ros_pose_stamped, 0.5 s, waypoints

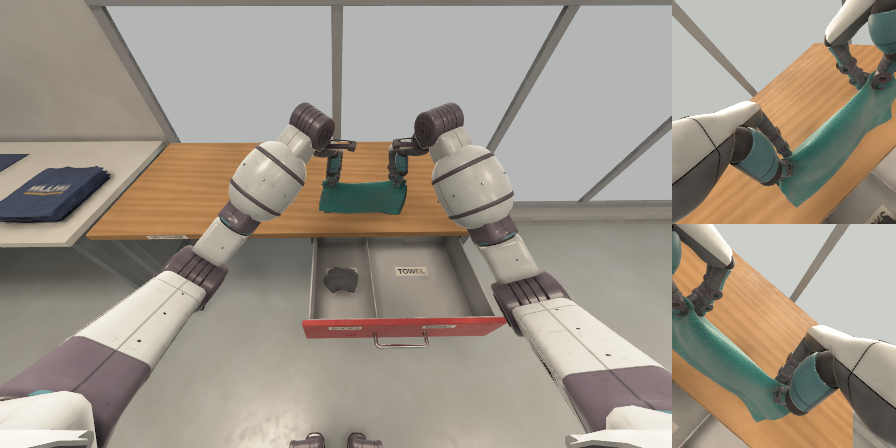R 779 -203 1024, -8 -2 -100, 98 20 -8, 3, tips 23 37 153, 30 60 154, 10 60 154. L 773 10 1024, -7 0 -100, -97 23 7, 2, tips 22 -42 154, 29 -65 155, 3 -63 155. Base. Head 0 49. Camera 157 0 1500, 66 0 -75, 0 -100 0
right_pose: {position: {x: 0.7790, y: -0.2027, z: 1.0243}, orientation: {x: -0.631, y: -0.774, z: 0.032, w: 0.026}}
right_gripper: {position: 0.0028}
right_thumb: {thumb_x: 0.0234, thumb_y: 0.0368, thumb_z: 0.1531}
right_index: {index_x: 0.0300, index_y: 0.0603, index_z: 0.1542}
right_middle: {middle_x: 0.0104, middle_y: 0.0597, middle_z: 0.1536}
left_pose: {position: {x: 0.7732, y: 0.0097, z: 1.0244}, orientation: {x: 0.619, y: -0.785, z: -0.024, w: 0.026}}
left_gripper: {position: 0.0020}
left_thumb: {thumb_x: 0.0225, thumb_y: -0.0415, thumb_z: 0.1541}
left_index: {index_x: 0.0295, index_y: -0.0651, index_z: 0.1551}
left_middle: {middle_x: 0.0029, middle_y: -0.0628, middle_z: 0.1548}
base: {forward: 0.0000, left: 0.0000, turn_left: 0.000}
head: {pan: 0.000, tilt: 0.849}

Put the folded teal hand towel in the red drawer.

right_pose: {position: {x: 0.7279, y: -0.2696, z: 1.0212}, orientation: {x: -0.628, y: -0.777, z: 0.024, w: 0.021}}
right_gripper: {position: 0.0000}
right_thumb: {thumb_x: 0.0262, thumb_y: 0.0750, thumb_z: 0.1383}
right_index: {index_x: 0.0283, index_y: 0.0363, index_z: 0.1425}
right_middle: {middle_x: 0.0075, middle_y: 0.0486, middle_z: 0.1473}
left_pose: {position: {x: 0.7234, y: -0.0567, z: 1.0215}, orientation: {x: 0.619, y: -0.785, z: -0.016, w: 0.020}}
left_gripper: {position: 0.0000}
left_thumb: {thumb_x: 0.0266, thumb_y: -0.0835, thumb_z: 0.1361}
left_index: {index_x: 0.0284, index_y: -0.0371, index_z: 0.1421}
left_middle: {middle_x: 0.0069, middle_y: -0.0490, middle_z: 0.1472}
base: {forward: 0.0000, left: 0.0001, turn_left: 0.000}
